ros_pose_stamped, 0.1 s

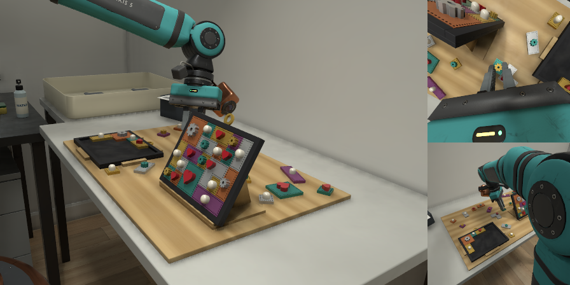R 532 -342 80, -32 -19 -93, -50 86 0, 16. Camera -31 -959 354, 68 66 -32, 70 -71 3
pose: {position: {x: 0.5324, y: -0.3425, z: 0.0804}, orientation: {x: 0.256, y: -0.948, z: 0.049, w: 0.183}}
gripper: {position: 0.0156}

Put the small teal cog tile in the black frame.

pose: {position: {x: 0.5182, y: -0.2952, z: 0.1011}, orientation: {x: 0.261, y: -0.947, z: 0.049, w: 0.183}}
gripper: {position: 0.0000}
